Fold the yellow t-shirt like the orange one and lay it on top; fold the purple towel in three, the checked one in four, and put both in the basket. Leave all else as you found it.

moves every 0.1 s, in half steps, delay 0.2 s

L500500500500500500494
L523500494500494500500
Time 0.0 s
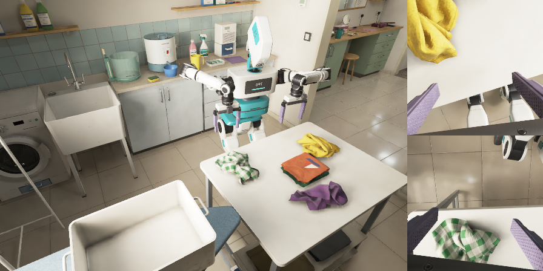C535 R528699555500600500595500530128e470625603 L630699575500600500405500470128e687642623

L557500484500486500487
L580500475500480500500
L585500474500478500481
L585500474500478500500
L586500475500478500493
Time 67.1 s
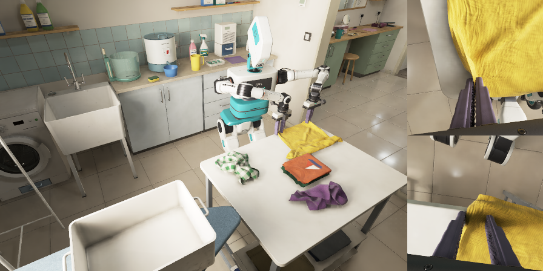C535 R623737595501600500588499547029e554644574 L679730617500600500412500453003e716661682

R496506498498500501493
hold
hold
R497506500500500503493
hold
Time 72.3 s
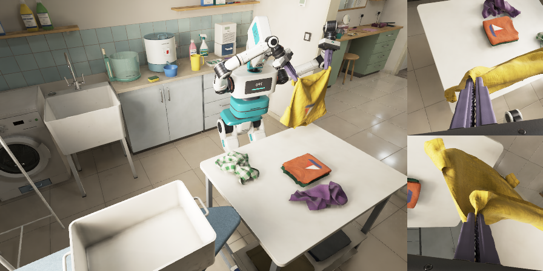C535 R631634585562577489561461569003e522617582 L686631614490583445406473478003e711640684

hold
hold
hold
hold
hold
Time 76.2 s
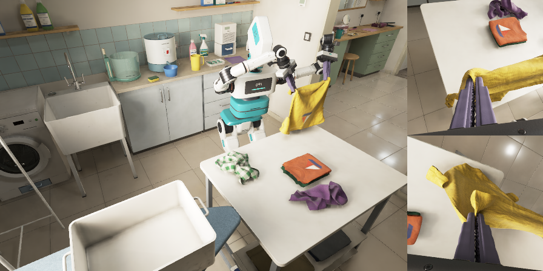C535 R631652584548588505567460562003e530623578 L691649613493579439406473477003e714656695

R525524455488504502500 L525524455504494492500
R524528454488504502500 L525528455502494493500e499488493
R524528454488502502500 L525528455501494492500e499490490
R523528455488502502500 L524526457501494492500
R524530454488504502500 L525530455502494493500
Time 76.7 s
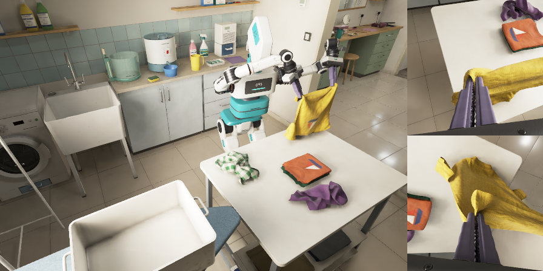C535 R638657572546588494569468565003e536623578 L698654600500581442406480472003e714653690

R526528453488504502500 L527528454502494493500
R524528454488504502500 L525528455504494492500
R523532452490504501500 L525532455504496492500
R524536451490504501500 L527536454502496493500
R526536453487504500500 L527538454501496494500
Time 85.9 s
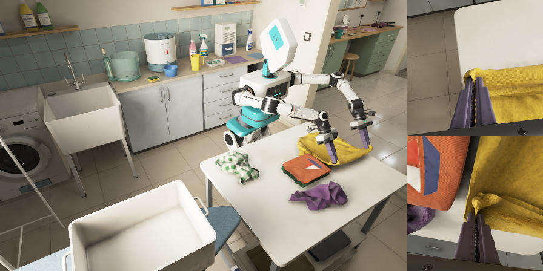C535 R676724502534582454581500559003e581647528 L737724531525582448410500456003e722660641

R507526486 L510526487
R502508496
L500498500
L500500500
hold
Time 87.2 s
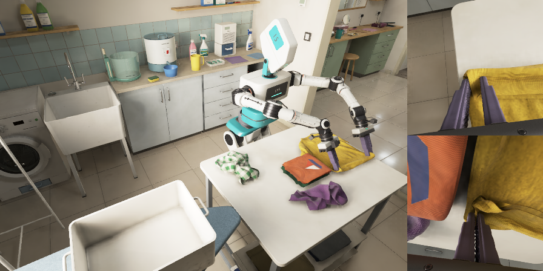C535 R678732498534582454581500558005e584652528 L739732527525582448410500456029e720664636

R500436500 L500436500
R500440500 L500440500
R501462502 L500462500
hold
hold
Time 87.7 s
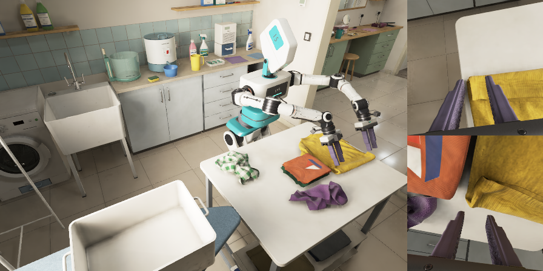C535 R678721497534582453581500558038e582646529 L739721526525582448410500456037e720659637

hold
R487498516506514498500 L488498517502486506503
R477496532512528498500 L478496536505474512500e502478512
R472492539513532497500 L475492542505470512500
R472494541513534497503 L475494542505468512500
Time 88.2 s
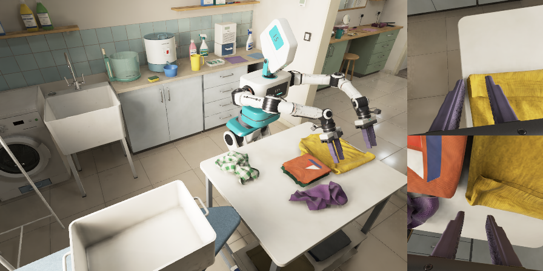C535 R677718500531583454585498552038e582645529 L738718529526583451413498450037e720658637

R471496540514534498500e505484509 L473496543506468513500
R474494540514534498500e506482510 L473494543504468515500
R472494539515534496500 L473492543504468515500
R472494539515532496500 L472494541506468513500
R472494539514532498500 L472494541506470513500
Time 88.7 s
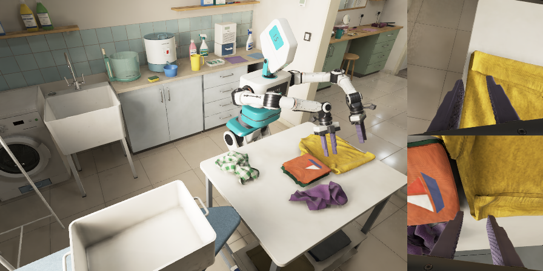C535 R669716511519588456597490522041e583641531 L731716541529588462433491427040e720653640

R474494540514534498500 L472494541504470515503
R473494543514534498500 L473494543504468515500
R472494541513534497500 L471494543506468513500
R474494540515532496500 L471494543505470512500
R474494540516532497503 L471494543504470515500
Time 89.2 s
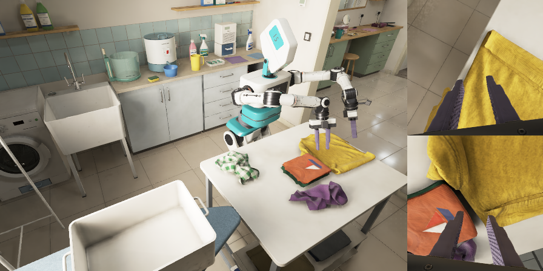C535 R662714522509593464599486490041e583638532 L723714552527593474459487410041e721650643

R474494540514534498500 L472494541504468515500
R475494542513534497500 L472494541506468513500
R475494542513534497500 L469494541506470513500
R475494542514532498500 L469492541504470515500e500488513
R475492542516532497500e487488500 L472492541504468515500
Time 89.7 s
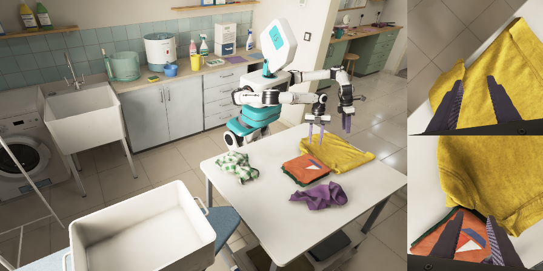C535 R655712533502597474590486458043e581636532 L715712564521597485488488401043e721648646

R475492542515534496500 L472494541506468513503
R475494542513534497500 L469494541506470513500
R476494543514532498500 L468494540505470512500
R478492542514534498500 L469492541504468515500
R476492540516534497503 L471492540504468515500
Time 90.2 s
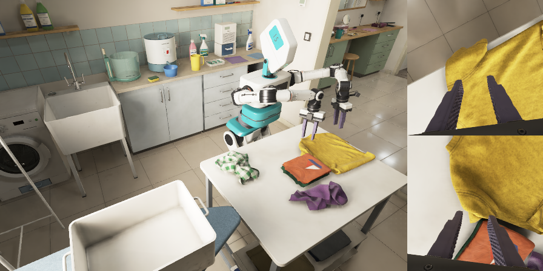C535 R649710543500599485574490433044e577634532 L708710574512599494516492402043e722647650

R476492543515532496500 L471492540506468513500
R478494539513530497500 L471494537505472512500
R486496524507520499500 L481496524504482507500
hold
hold
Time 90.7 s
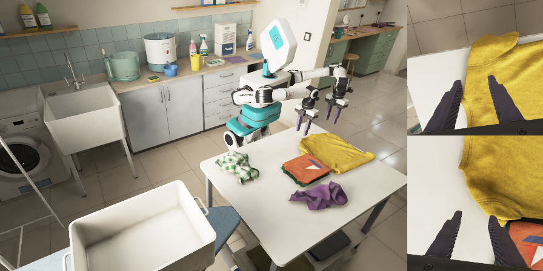C535 R642708555500600499548499412047e572633530 L699708586501600500546499411046e723647656

L502500499
hold
hold
hold
R514528514 L510528502
R529556525 L519556505
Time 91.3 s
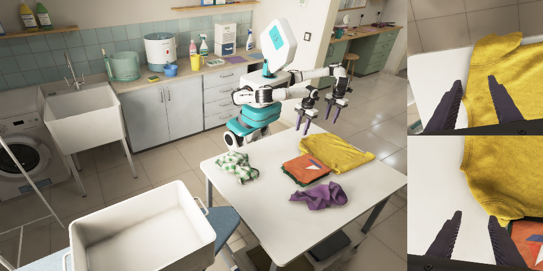C535 R642708556500600499547500412047e571633530 L699708586500600500547500412046e723647657

R536570530 L525570508498500501500
R536566530502500499500 L524568506e506520516
R534566531 L521566506e505520512
R532564528 L521562506
R520552517 L514552504
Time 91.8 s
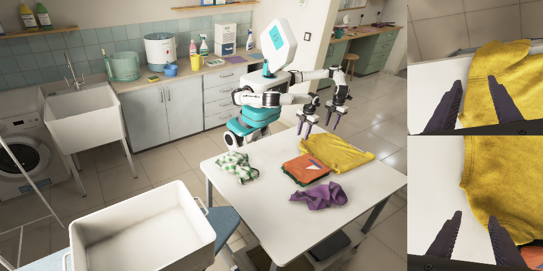C535 R649721562500600500547500412047e582639531 L704722587500600500547500412046e725652660

R507540505e513514503 L506540501
R502534499 L500534500
R500532500 L500532500
R500518500 L500520500
R500506500
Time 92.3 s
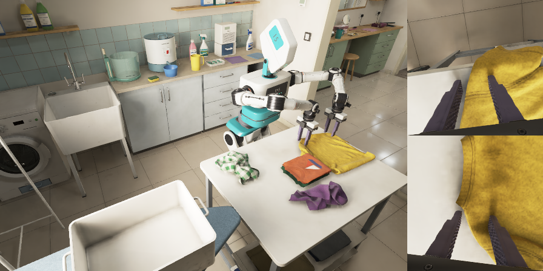C535 R653736566500600500547500412047e589645533 L707736588500600500547500412046e726658660

hold
hold
hold
R500506500501500502491 L500506503503500500493
hold
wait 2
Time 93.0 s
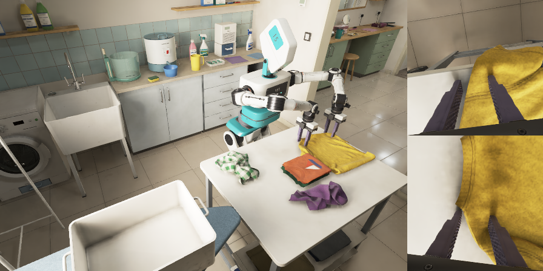C535 R653737566501600499546499411047e589645533 L707737588501600499547499412046e726658660

hold
hold
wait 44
R498506501501500502493 L500506503503500503492
hold
hold
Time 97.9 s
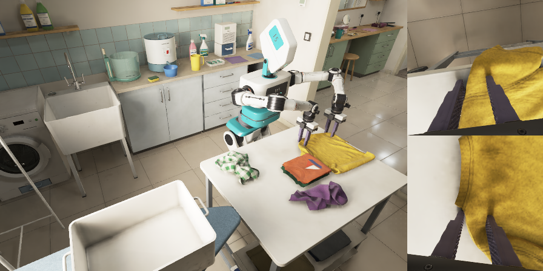C535 R653737565501600499546499411038e589645533 L707737588501600499547499412039e726658660

hold
R497506503501498502497
hold
hold
R498506501501500502495 L500506503503500500492
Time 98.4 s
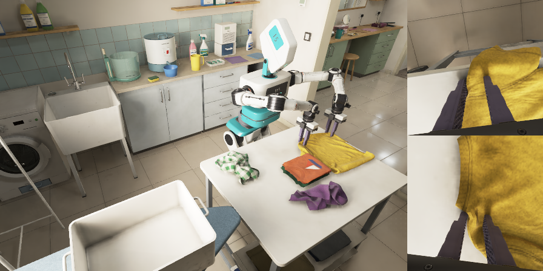C535 R653737565501600499547499412028e590645533 L707737588500600499547499412031e726658660

hold
R497504500503500500497
hold
hold
R498506501500500503495 L500506503501500502492
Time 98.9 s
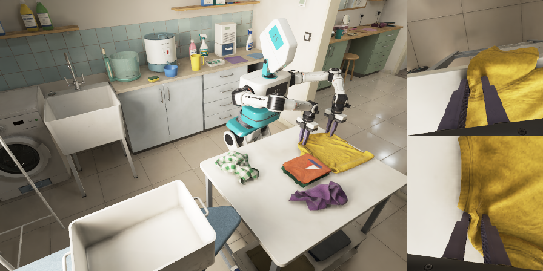C535 R653737565501600500547499412021e589645533 L707737588500600499547499412023e726658660

hold
R497504503501500502497
hold
hold
R498504501501500502493 L498506504503500500492
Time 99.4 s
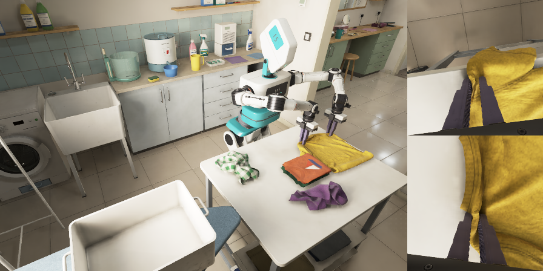C535 R653737566501600499547499412013e589645533 L707737588500600499547499412015e726658660

R497504500501500502493 L498506504503500500492
L498506501501500502495
hold
hold
hold
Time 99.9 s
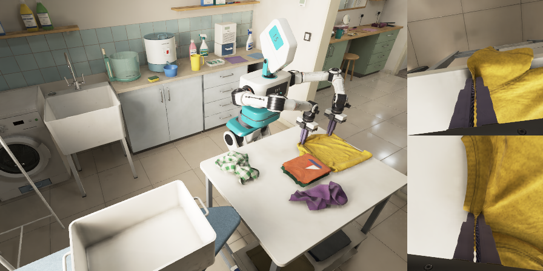C535 R653737566501600500547499412004e589645533 L707737588500600499547499412005e726658660

L500506503
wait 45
R494494508 L493496511
R488486517 L488486520
R483486527 L483486527
R480492532 L482494531
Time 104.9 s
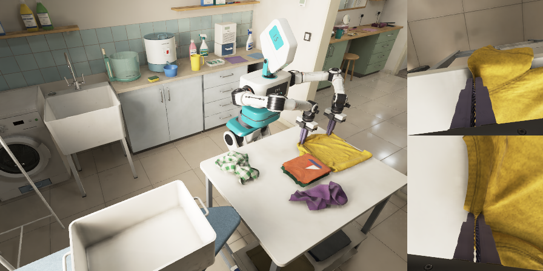C535 R652736567500600500547500412004e589645533 L706736589500600500547500412003e726658661

R478498534 L481498534
R478500534 L478498534
R478500534 L478500534
R480500532 L478500534
R480500532 L478500534
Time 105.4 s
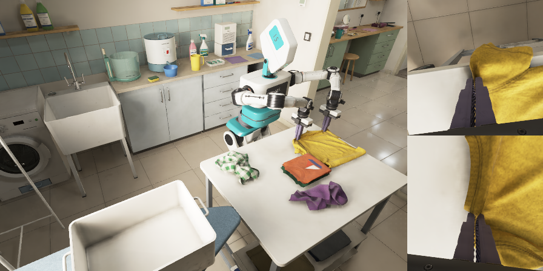C535 R647734575500600500547500412004e589642534 L701734598500600499547500412003e726658668

R478500534 L478500534e497494521
R478500534 L478500534
R478500534 L478500534
R478500534e507486512 L480500532
R482498531 L480498529
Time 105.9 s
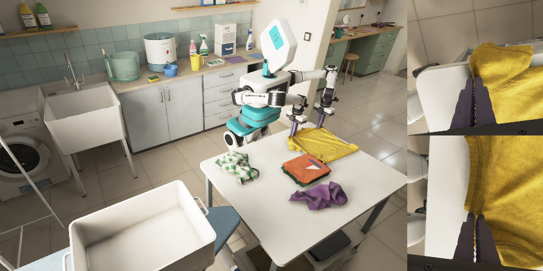C535 R641734584500600500547500412004e590640535 L695734607500600499547500412003e725658675

R488500520 L487500519
R495500507 L495500507
hold
hold
hold
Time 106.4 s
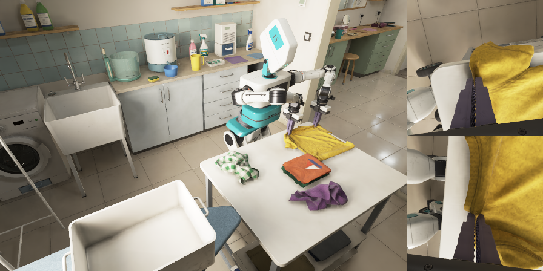C535 R638734590500600500547500412004e592638538 L692734612500600500547500412003e725659679

R496500498 L492496496
R493500498 L483492496
R492500496 L479488494
R491500495 L481488493
R491500495 L481488493
R491500495 L481490493
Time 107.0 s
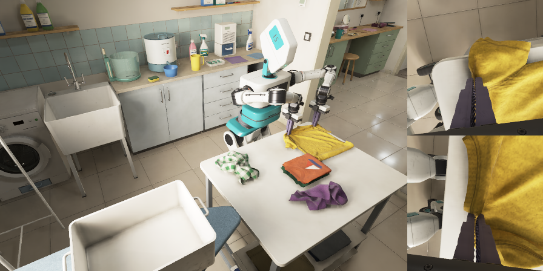C535 R637734589500600500547500412004e591638537 L689733611500600500547500412003e725658677

R492502496 L478498492
R493502495 L475504492
R495502497 L475508495
R495502497 L475508495
R492502496 L474508493
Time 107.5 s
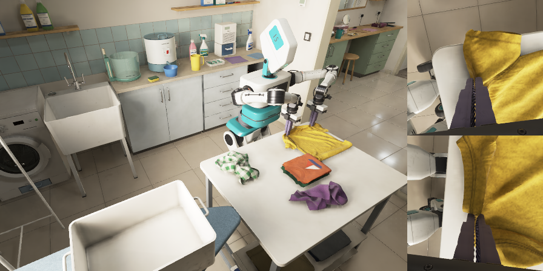C535 R634734588500600500547500412004e588638536 L683731609500600500547500412003e725657671

R492502496 L475506492
L486504496
hold
hold
L500500500
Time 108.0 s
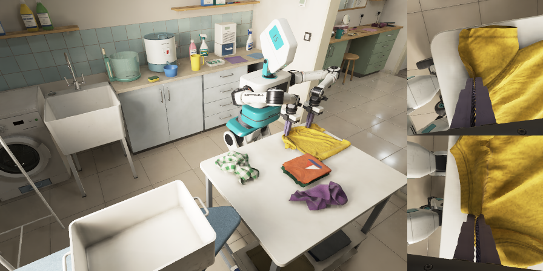C535 R633735587500600500547500412004e587638535 L677733608500600500547500412003e726656665

hold
R499500498
R492500491
R485500482
R481500477
R482500478
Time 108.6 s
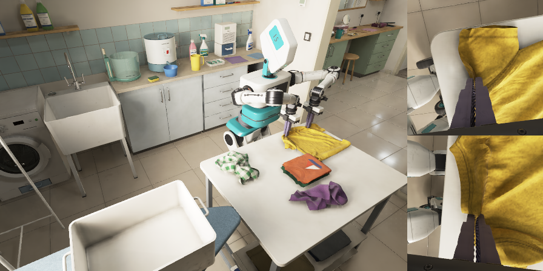C535 R632735586500600500547500412004e586638534 L677733608500600500547500412003e726656665

R491500486
hold
hold
hold
hold
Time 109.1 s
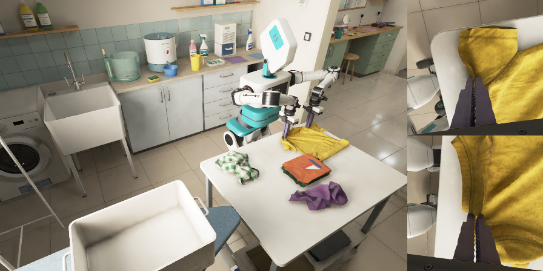C535 R629735582500600500547500412004e581638532 L677733608500600500547500412003e726656665

R500498500500500500512 L500498500500500500513
R500498500500500500528 L500498500500500500529
R500496500 L500496500
R500492500500500500530 L500492500500500500532
R502470496 L502470496e496480498
R504448492500500500503 L505448491500500500503
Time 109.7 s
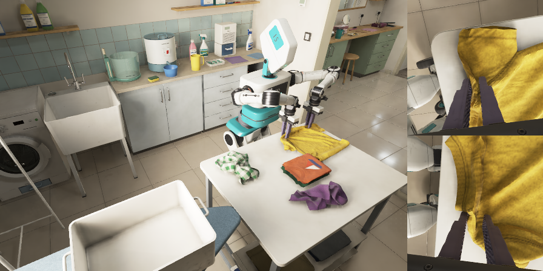C535 R629734582500600500547500412027e581638532 L677732608500600500547500412015e726656665

R505436491 L504436489
R508440485 L510440487
R522464464 L529466466499500498500
R537490441497500500500 L549494441
R543504430496500498500 L560508429499500498500e500500472
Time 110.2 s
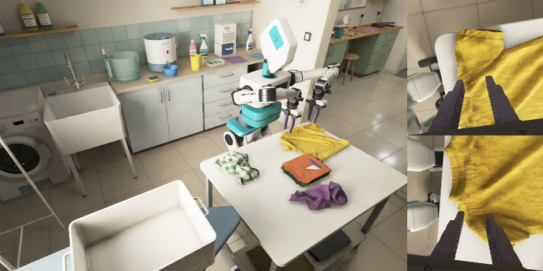C535 R630721580500600500547500412038e576632532 L679719605500600500547500412038e725650665

R545506429496500498500 L562508430496500498500
R543504430496502498500 L562506430495500497500
R543504430496500498500e507510499 L560506429495500497500
R546504430495500497500e508508501 L560506429
R546504430e513512500 L562506430495500497500
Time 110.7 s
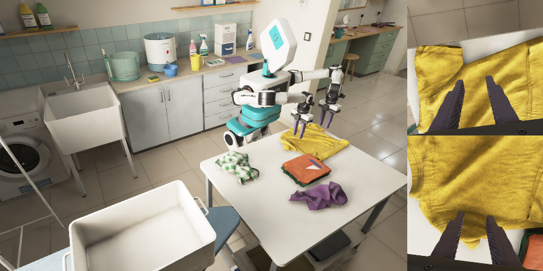C535 R642721560501600497547497412038e575636530 L695720586501600497547497412038e724651658

R543504430496500498500 L562508430495500497500
R543504430495500497500 L560508429495500497500
R545504432 L560506429495500497500
R541504434496500498500 L557504434
R526502460 L535504461497500497500
